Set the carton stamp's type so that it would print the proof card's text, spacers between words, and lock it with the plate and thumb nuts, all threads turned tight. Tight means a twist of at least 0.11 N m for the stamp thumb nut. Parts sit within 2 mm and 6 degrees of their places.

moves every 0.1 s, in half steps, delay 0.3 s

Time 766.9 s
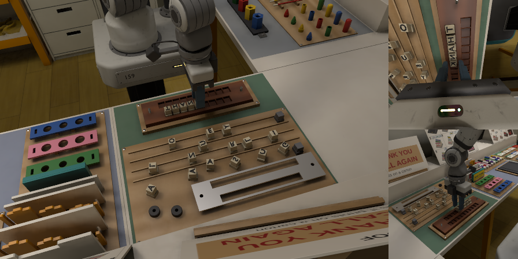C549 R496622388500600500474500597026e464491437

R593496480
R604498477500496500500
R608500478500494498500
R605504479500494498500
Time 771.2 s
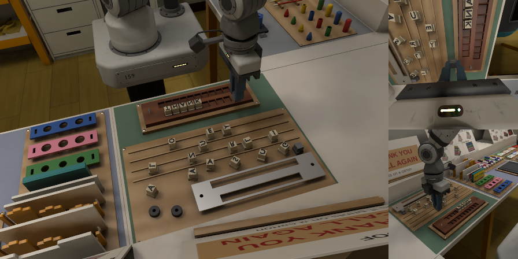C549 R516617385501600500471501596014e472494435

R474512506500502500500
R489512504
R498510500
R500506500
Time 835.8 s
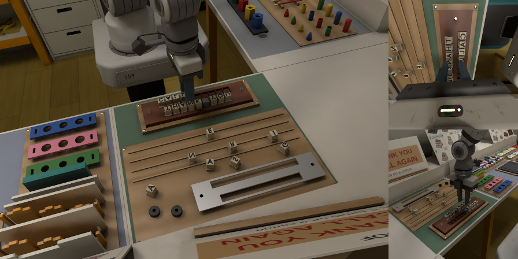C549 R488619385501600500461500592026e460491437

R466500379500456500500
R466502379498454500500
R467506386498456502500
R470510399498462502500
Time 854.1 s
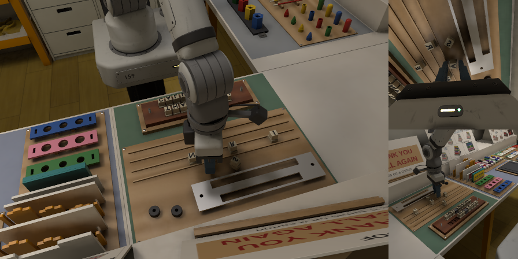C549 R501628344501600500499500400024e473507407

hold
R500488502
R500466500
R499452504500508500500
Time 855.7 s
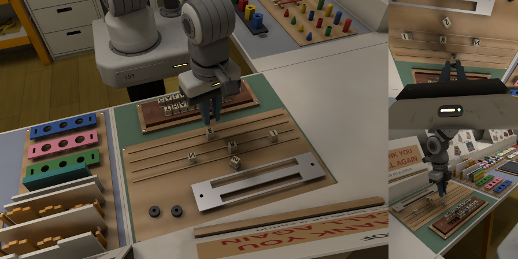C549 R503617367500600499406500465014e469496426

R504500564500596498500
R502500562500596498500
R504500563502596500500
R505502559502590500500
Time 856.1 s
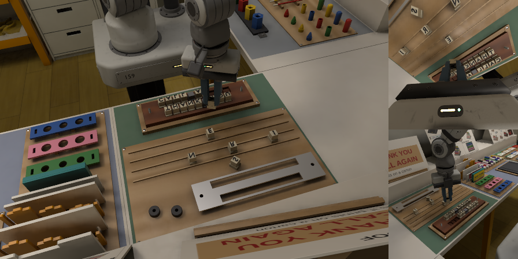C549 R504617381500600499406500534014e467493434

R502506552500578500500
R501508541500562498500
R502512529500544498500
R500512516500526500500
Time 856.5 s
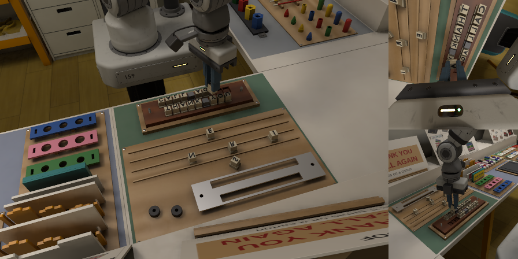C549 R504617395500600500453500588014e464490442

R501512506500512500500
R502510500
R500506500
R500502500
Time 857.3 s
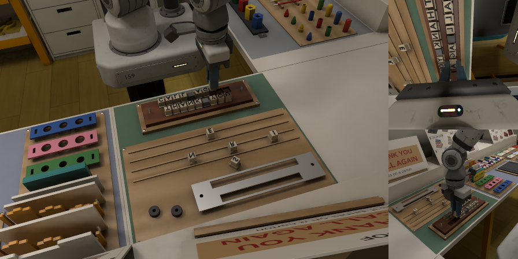C549 R505621399501600500474500597014e465490443

R500516500
R500514500
R500512502
R500510500
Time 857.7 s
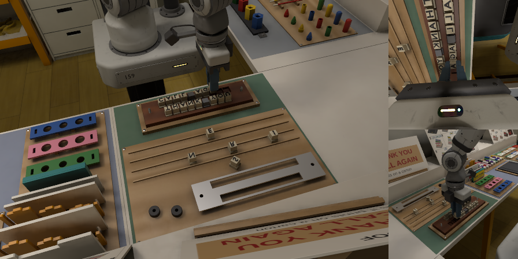C549 R505623399501600500474500597014e467491441

R500510500
R500510500
R500508500
hold
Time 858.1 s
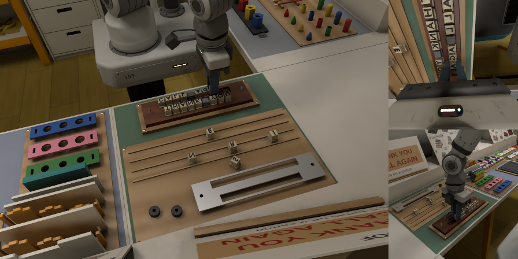C549 R505626399501600500474500597014e469492439

hold
R500500500
hold
hold
hold
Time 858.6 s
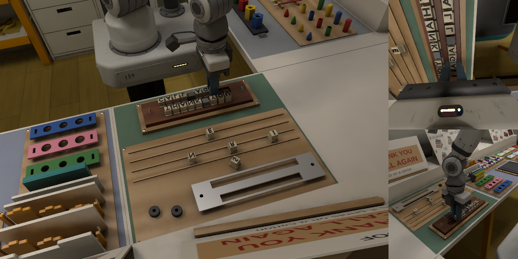C549 R505626399501600500474500597014e469492439

R500500500500500500512
hold
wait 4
R500494500
R500478500
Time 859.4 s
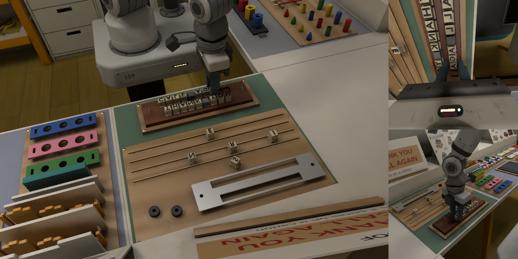C549 R505626399501600500474500597026e469492439

R503466497
R511468486
R525478471502498500500
R542488450
R556494437500498500500
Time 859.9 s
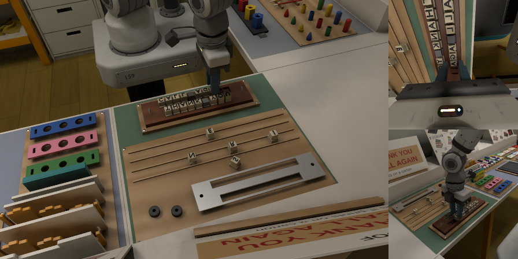C549 R505622399501600500474501597026e466491442

R566496425
R572498420500498500500
R575502417500498500500
R572506420
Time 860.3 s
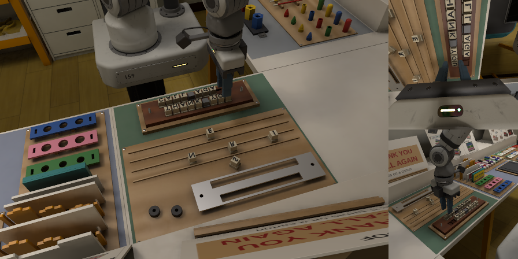C549 R513619389501600500473500596026e471493436

R563510430498498500500
R550516444
R536518459
R522518474
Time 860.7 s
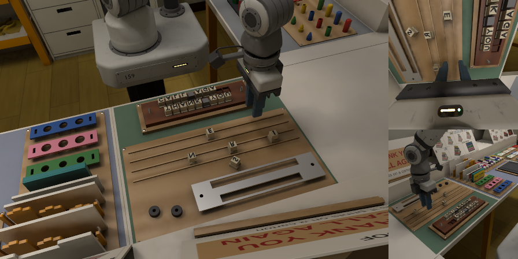C549 R528619372500600501472499596026e482501424

R510510490
R502504498
hold
R500500500500498500500
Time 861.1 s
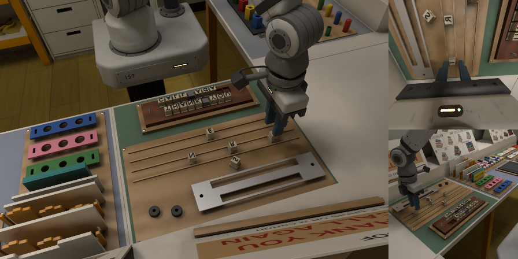C549 R537623362500600500471500596026e488508417

hold
hold
R500516502
R500528502
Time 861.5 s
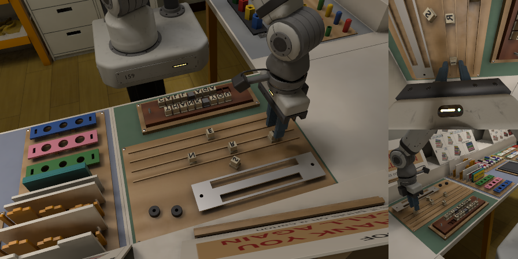C549 R537623362500600500471500596026e489508417

R500526500
R500514500
hold
hold
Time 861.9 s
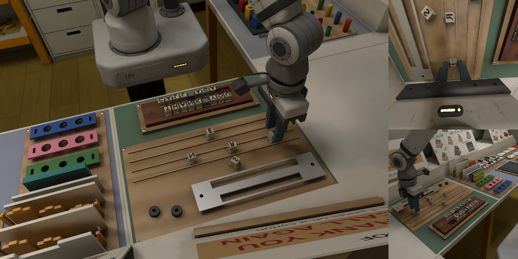C549 R537626362500600500470500595026e490509415

R500500500
hold
R500500500500500500474
hold
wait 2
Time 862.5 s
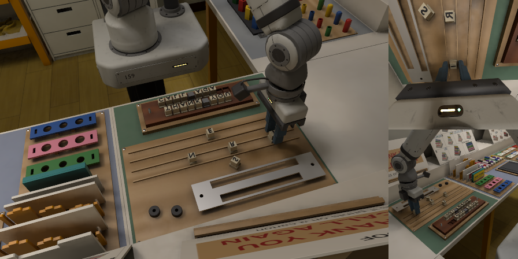C549 R537628362500600500470500595026e490510415

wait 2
R500496500
R500476500
R498456502
R491450512
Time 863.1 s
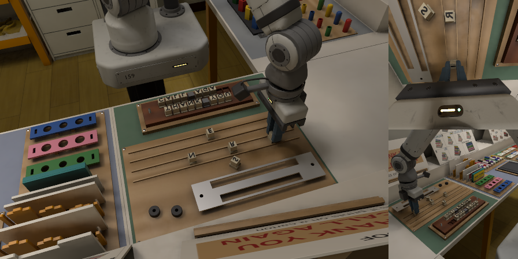C549 R537628362500600500470500595014e491510415

R482458525
R467470544500502500500
R455482562
R444490575500502500500
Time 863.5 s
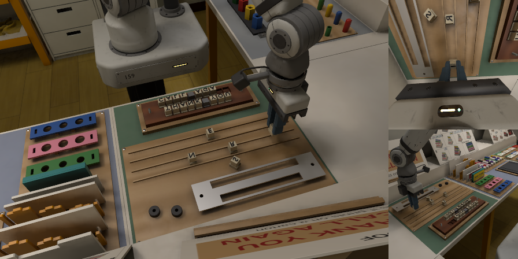C549 R536621363500600500470500595014e488507418

R438494582
R435498586502502500500
R438500584502504500500
R444504575
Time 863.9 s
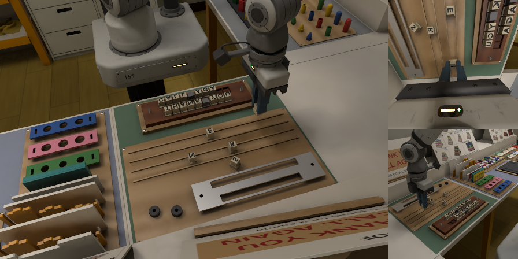C549 R528617375501600500471501596014e480499428

R452508565
R465510547
R476512532
R488512516500502500500
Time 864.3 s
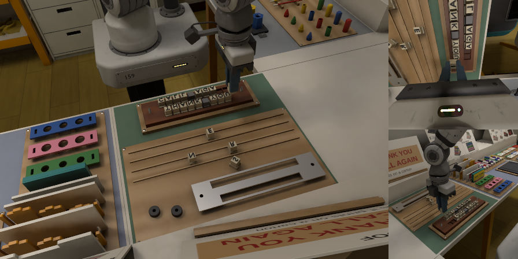C549 R513617395501600500473500596014e468491441

R497510503
R500508500
hold
R500502500
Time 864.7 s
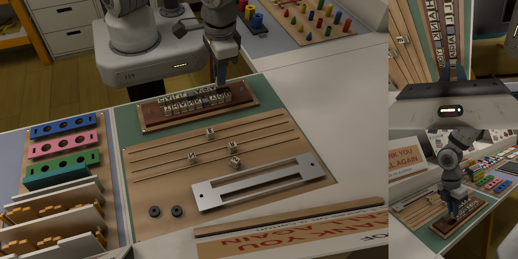C549 R509620400501600500474500597014e467491443

hold
hold
hold
R500508500
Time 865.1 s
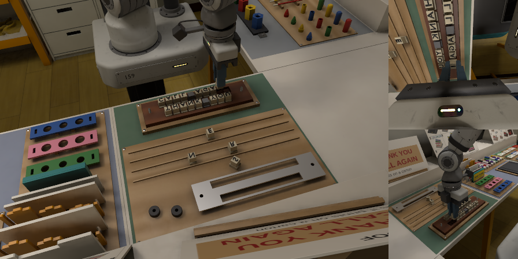C549 R509621400501600500474500597014e468491442

R502514500
R502516500
R500514500
R500512500
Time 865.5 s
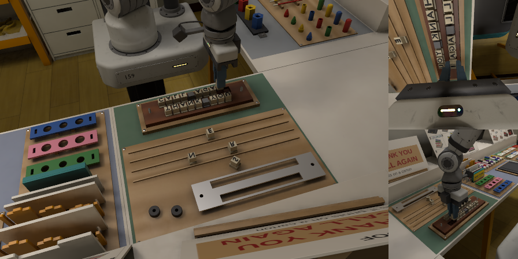C549 R509622400501600500474500597014e468491442

R500510500
R500510500
R500510500
hold
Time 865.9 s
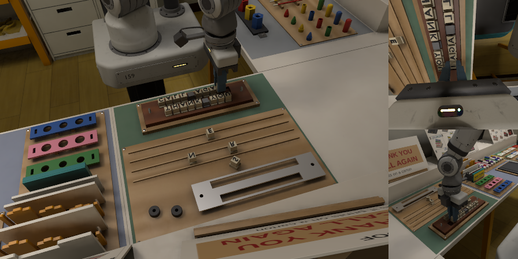C549 R509625400501600500474500597014e470492440

R500510500
hold
hold
R500498500
R500482500
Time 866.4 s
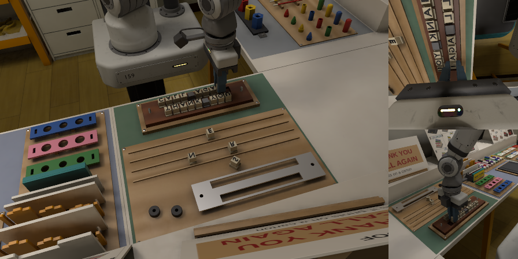C549 R509625400501600500474501597014e471492439

R500482500
hold
hold
R500498500
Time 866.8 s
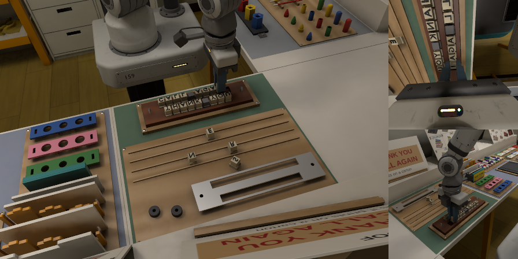C549 R509624400501600500474500597014e470492440

hold
hold
R500502500
R500506500
R500508500
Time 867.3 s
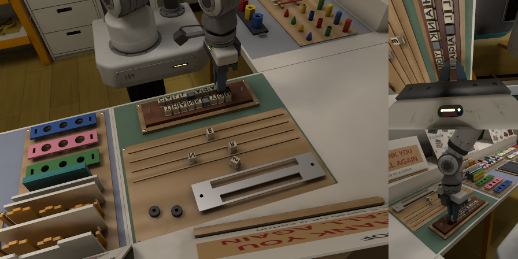C549 R509624400501600500474500597014e469492440

R500510500
R500510502
R500510502
hold
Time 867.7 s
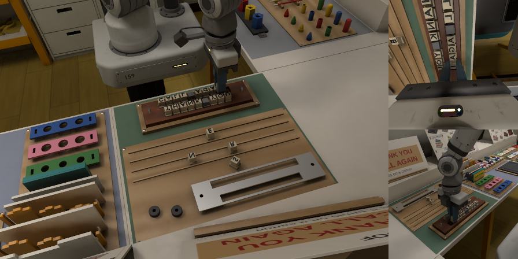C549 R509625400501600500474500597014e470492440

R500506500
hold
hold
R500500500500500500512
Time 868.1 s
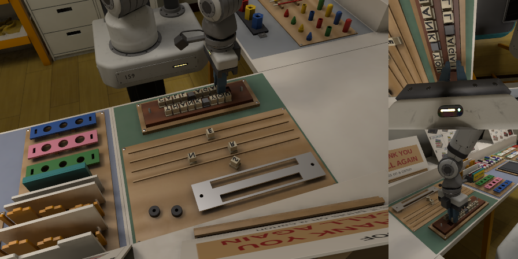C549 R509626401501600500474500597014e471493439

hold
hold
hold
hold
hold
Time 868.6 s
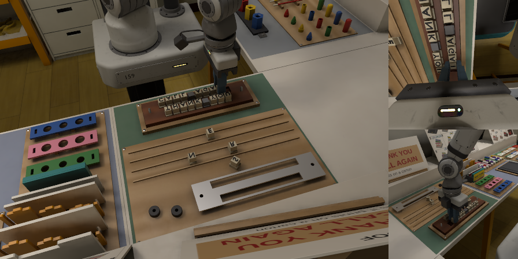C549 R509627401501600500474500597021e471493439

R500490500
R500474500
R498466491
R491470475
R484480453
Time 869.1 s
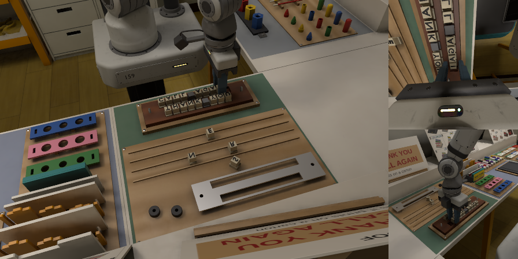C549 R509626401501600500474500597026e471492439

R477488429
R470494409
R463498393
R461500384
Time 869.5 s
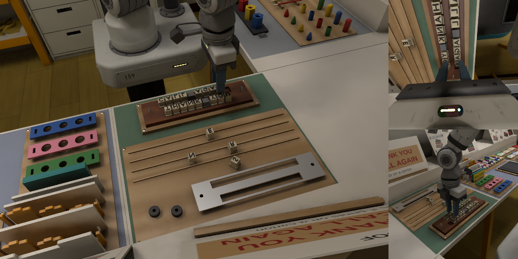C549 R508620395501600500474500597026e467491440

R461502382
R464506389
R467512402500498502500
R475516422
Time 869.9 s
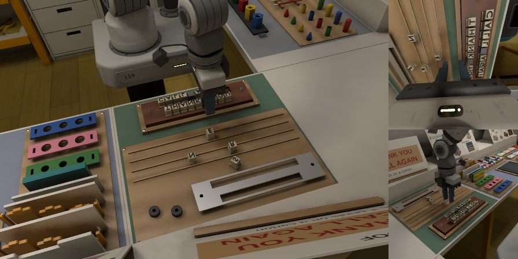C549 R500619374501600500474500597026e467494429

R481520447
R489518469
R497510487
hold
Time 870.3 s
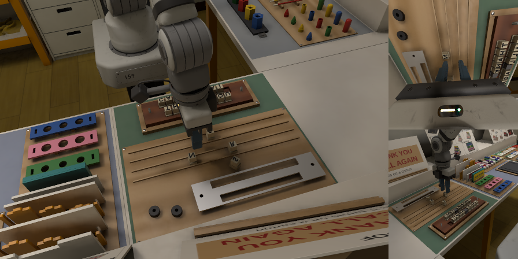C549 R493621353501600501474499596026e467500416

hold
hold
R500500500
hold
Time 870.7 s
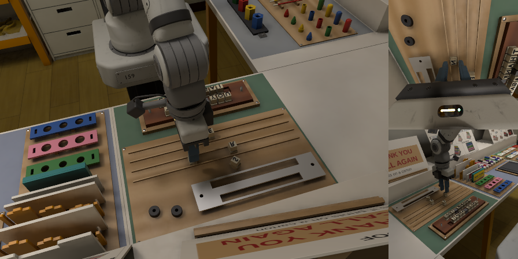C549 R492623349500600500473500596026e467502412

R500508500
R500524500
R500528502
R500520502
R500508500
